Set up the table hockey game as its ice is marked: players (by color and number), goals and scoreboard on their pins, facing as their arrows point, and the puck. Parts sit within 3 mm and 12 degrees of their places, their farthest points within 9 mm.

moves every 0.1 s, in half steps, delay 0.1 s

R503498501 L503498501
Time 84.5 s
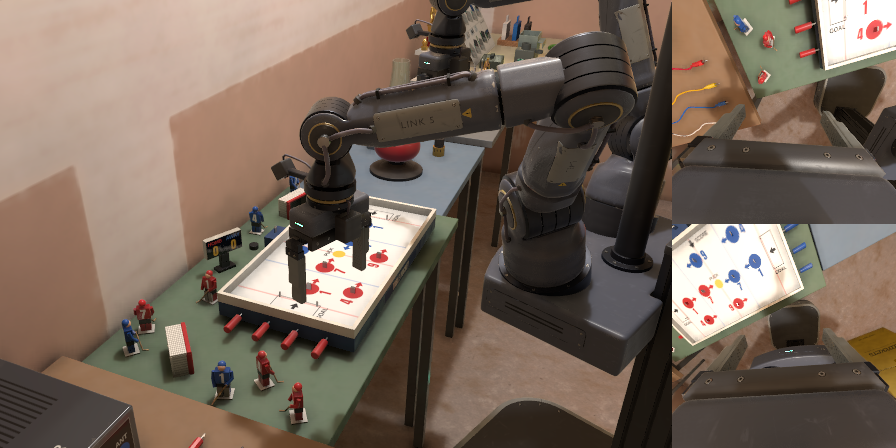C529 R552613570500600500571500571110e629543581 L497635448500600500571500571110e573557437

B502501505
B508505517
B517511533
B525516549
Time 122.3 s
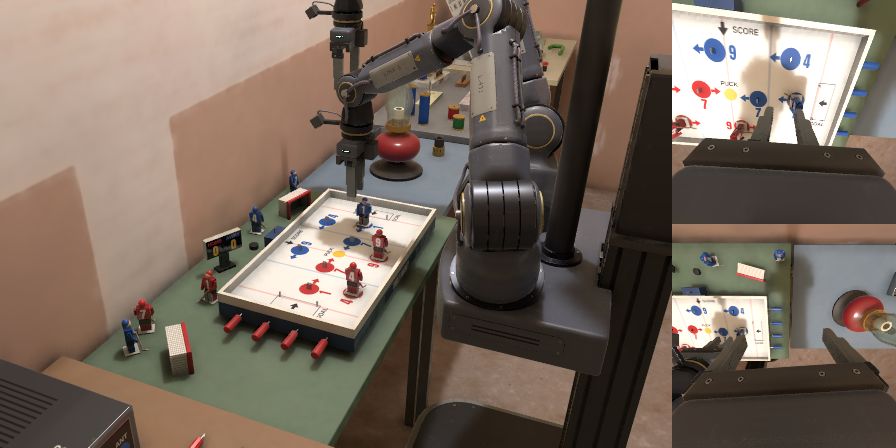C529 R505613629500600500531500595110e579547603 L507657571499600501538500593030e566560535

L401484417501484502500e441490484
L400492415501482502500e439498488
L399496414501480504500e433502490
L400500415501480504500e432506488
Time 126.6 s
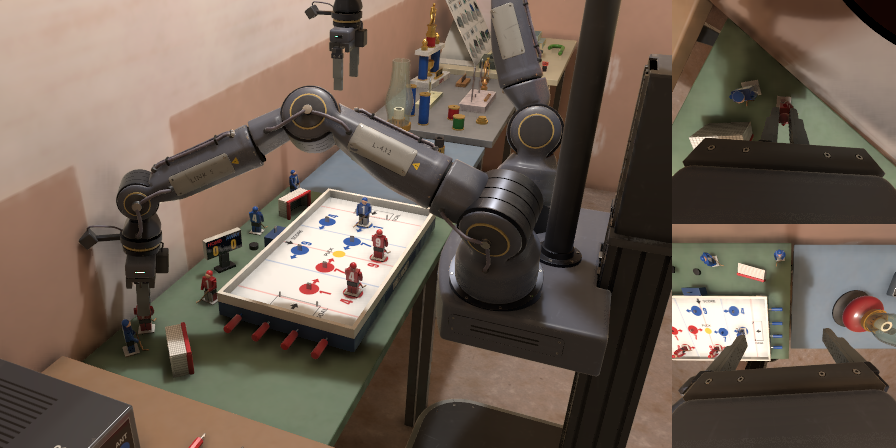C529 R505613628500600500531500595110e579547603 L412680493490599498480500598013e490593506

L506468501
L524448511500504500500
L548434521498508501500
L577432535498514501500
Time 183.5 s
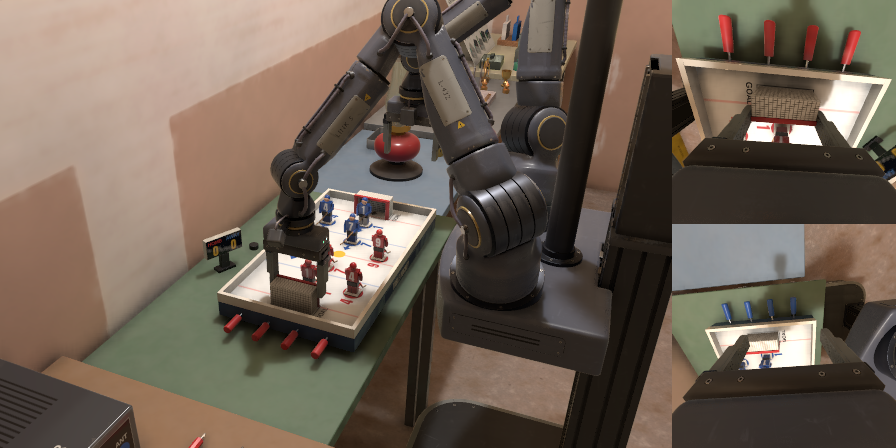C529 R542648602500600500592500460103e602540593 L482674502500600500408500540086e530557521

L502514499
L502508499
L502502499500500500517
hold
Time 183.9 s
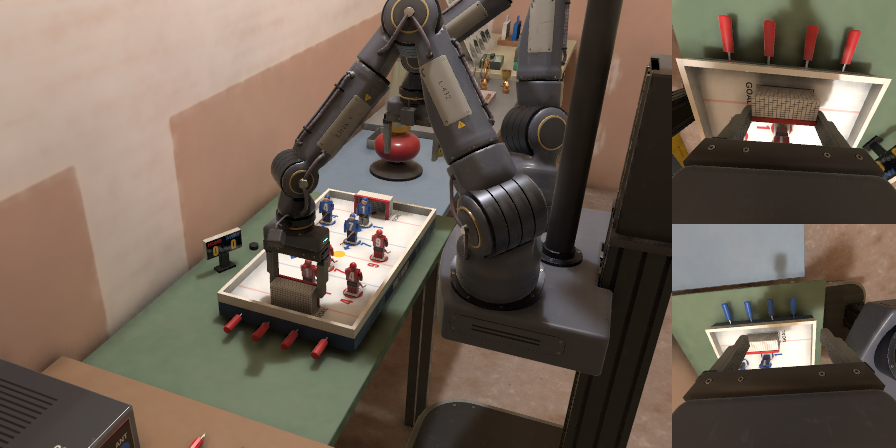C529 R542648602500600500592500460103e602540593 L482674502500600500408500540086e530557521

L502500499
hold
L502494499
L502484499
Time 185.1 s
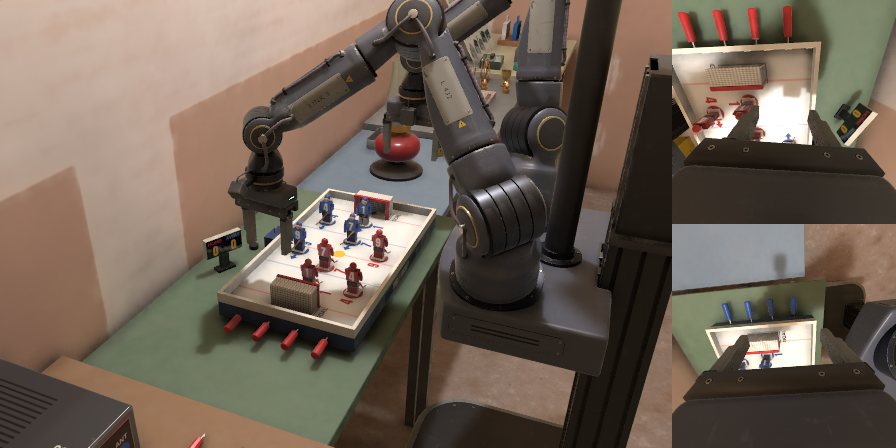C529 R542648602500600500592500460103e603540594 L465660520500600499416500554064e533560525

L414494591503530501500e443556519
L416502590503528501500
L423516583501526502500
L443534562501518502500
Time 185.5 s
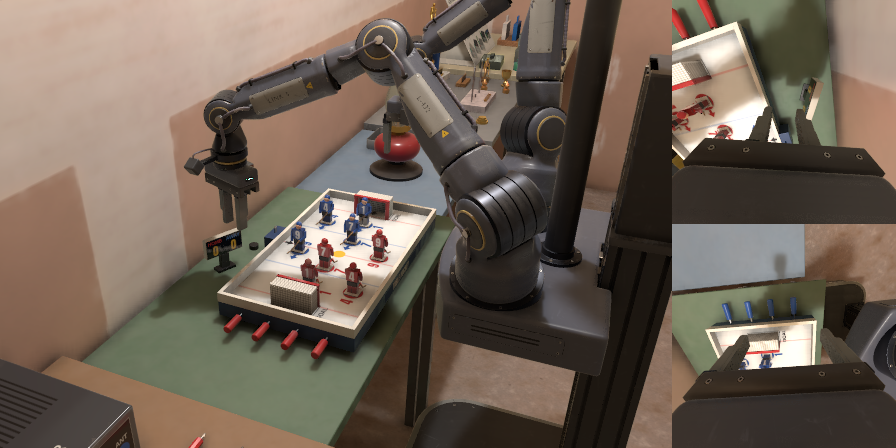C529 R542648602500600500592500460103e603540594 L447660540500600500430500571033e521571530

L463544539
L481540518503504501500
L493528504
L499514498501500502500
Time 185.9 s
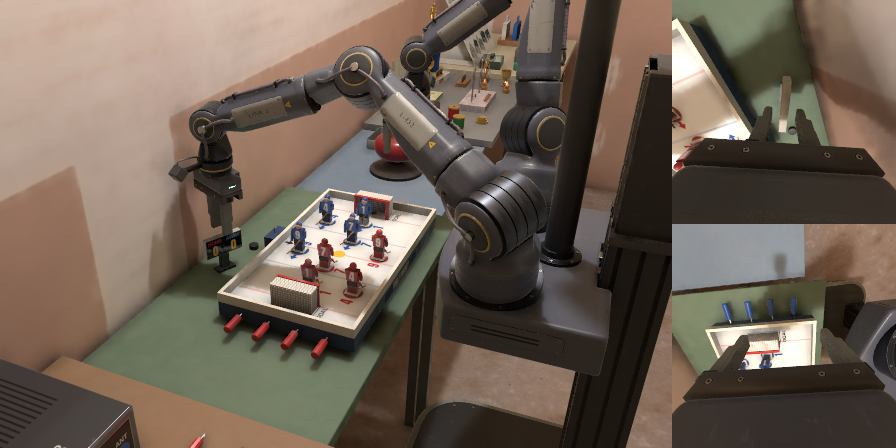C529 R542648602500600500592500460103e603540594 L440668547500600500435500576033e512583531

hold
hold
hold
L503508498
L503518498
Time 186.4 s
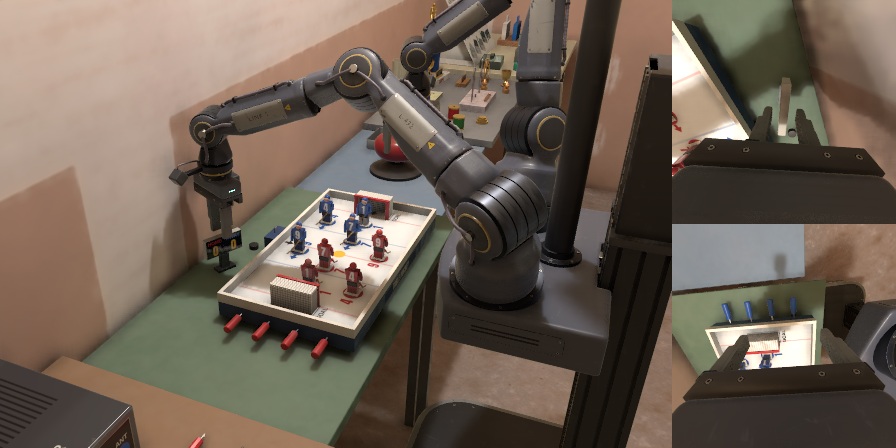C529 R542648602500600500592500460103e603540594 L439669547500600500434500575033e512584532

L502524499
L501522497
L501516497
L502510499500498500467
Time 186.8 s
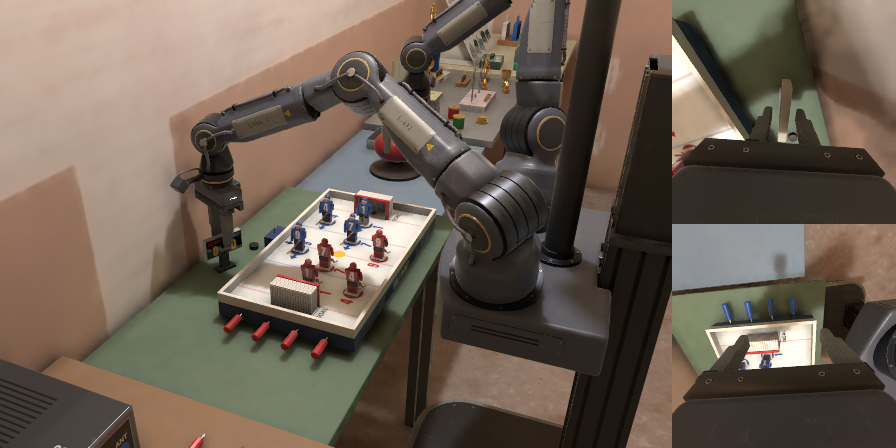C529 R542648602500600500592500460103e603540594 L440674547500600500434500576033e511586532

L502504499
L502500499500500500500
hold
hold
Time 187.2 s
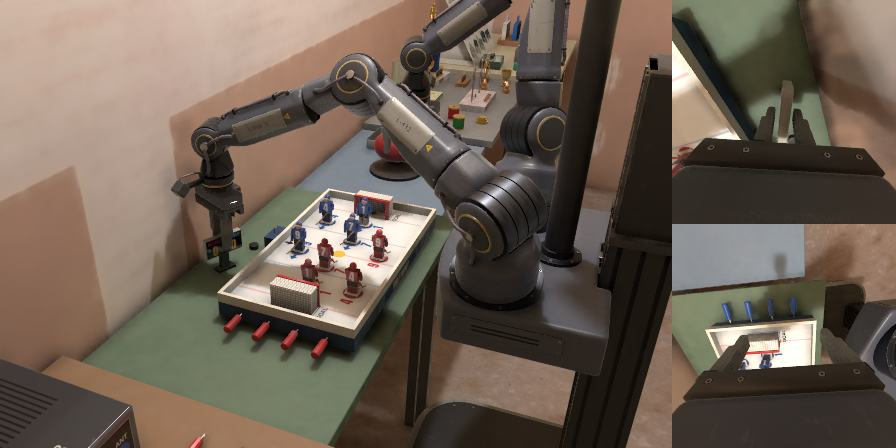C529 R542648602500600500592500460103e603540594 L440675547500600500434500575018e511586532

hold
L502496499
L502484499
L504468499500498500500
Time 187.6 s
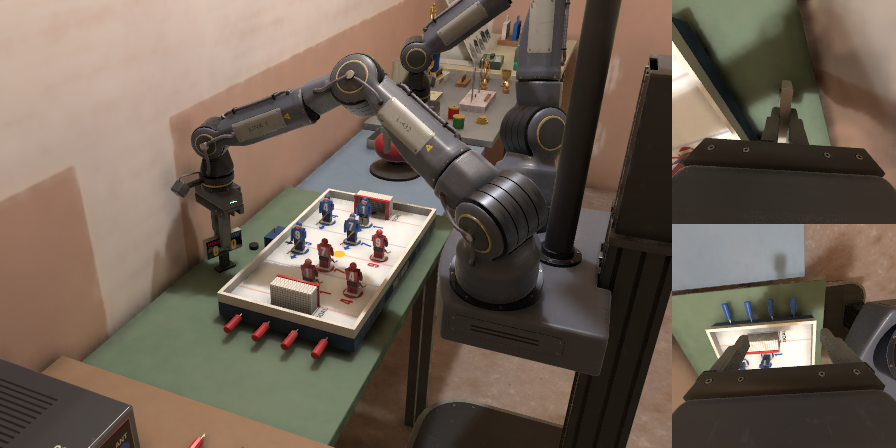C529 R542648602500600500592500460103e603540594 L440675547500600500434500575012e511586532

L516442506500490500500e525474505
L534422516500478500500
L562418531500466500500
L583424541500458500500
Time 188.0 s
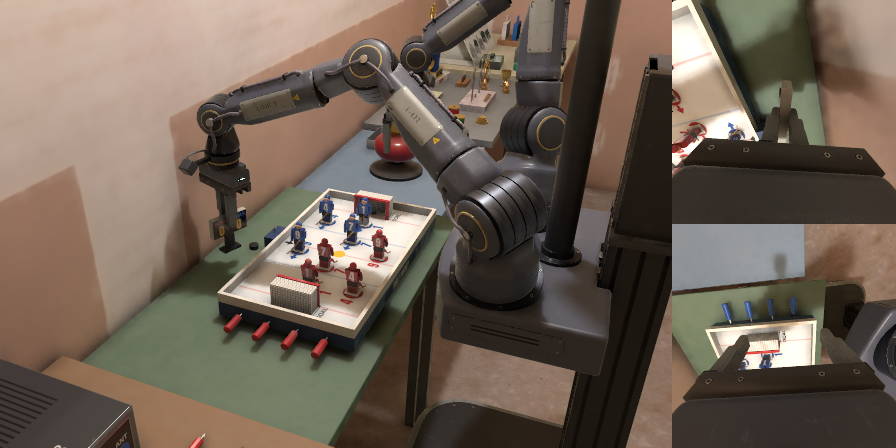C529 R542648602500600500592500460103e603540594 L445662550500600500426500567012e516580533

L589440544500458500500
L582458539500464500500
L563486530499476498500
L544510519499488498500e534504518
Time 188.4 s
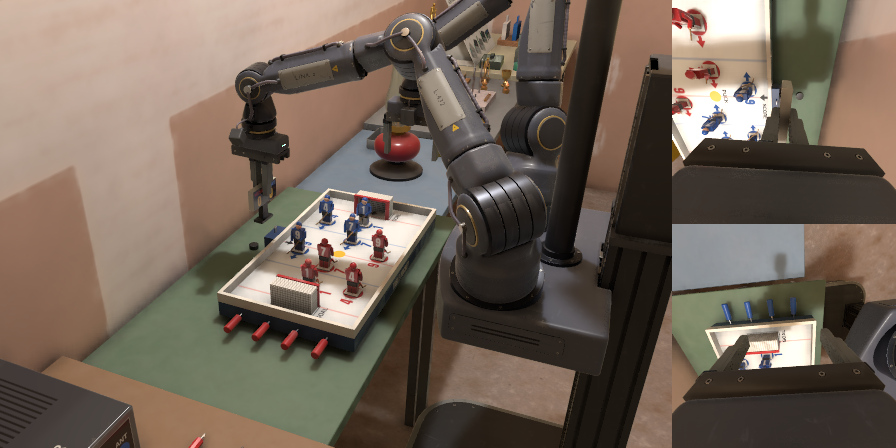C529 R542648602500600500592500460103e603540594 L462651559499600500410499544012e533571537

L523522509
L508522502
L502516499
L501510497
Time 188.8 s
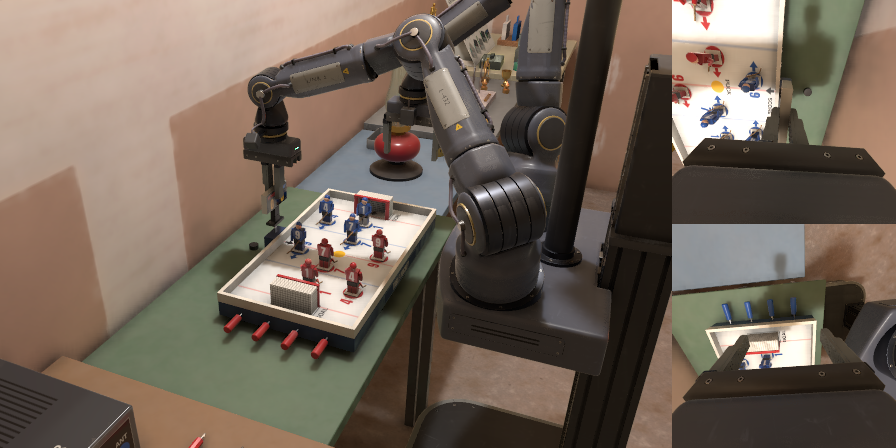C529 R542648602500600500592500460103e603540594 L466655561500600500409500541012e538571540

hold
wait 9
L501500497
L501502497500498500500
L502506499
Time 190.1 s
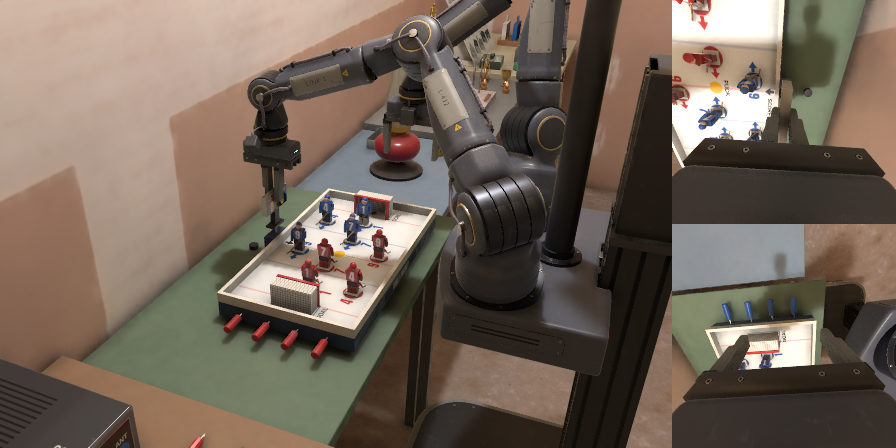C529 R542648602500600500592500460103e603540594 L466656561500600500409500541012e538572540

L502512499
L501520497
L501524497
L501522497
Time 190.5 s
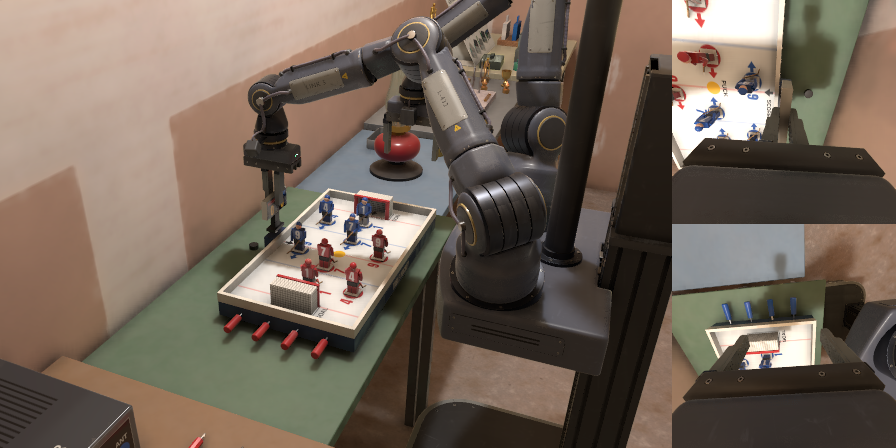C529 R542648602500600500592500460103e603540594 L466659561500600500408500540012e537573541

L501516497
hold
hold
L501516497
L501522497
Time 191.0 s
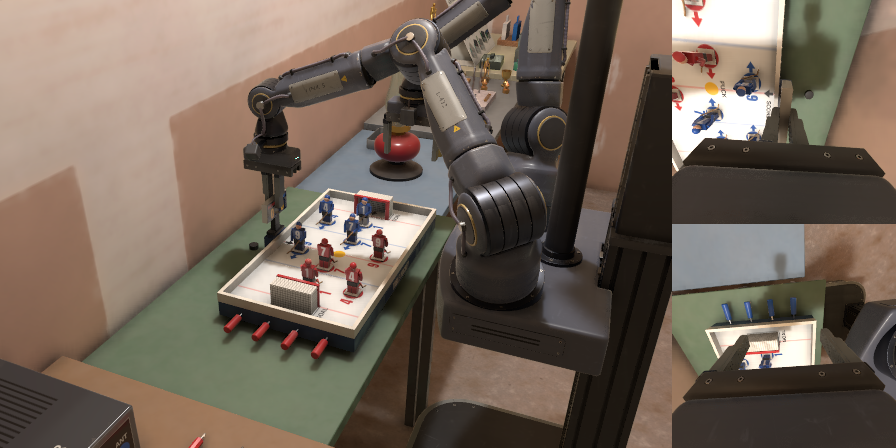C529 R542648602500600500592500460103e602540594 L466660561500600500408500540012e537574541

hold
hold
L501508497
L501502497500500500517
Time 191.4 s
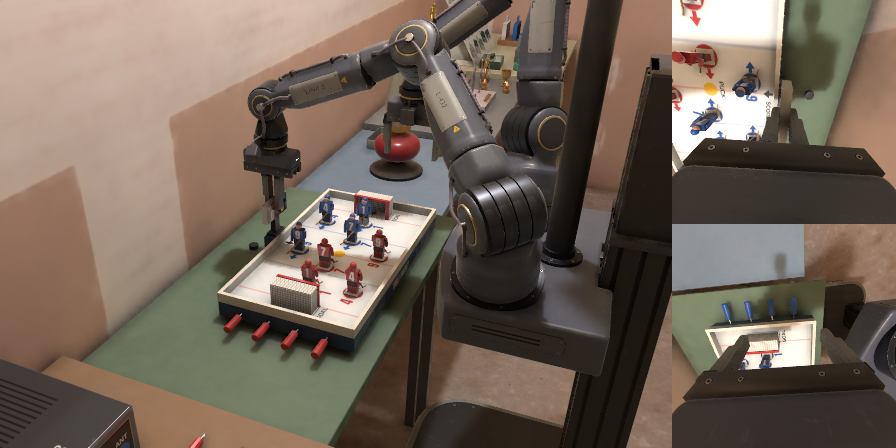C529 R542648602500600500592500460103e602540593 L466661561500600500408500540012e536574541

hold
L502500496
hold
L502494499
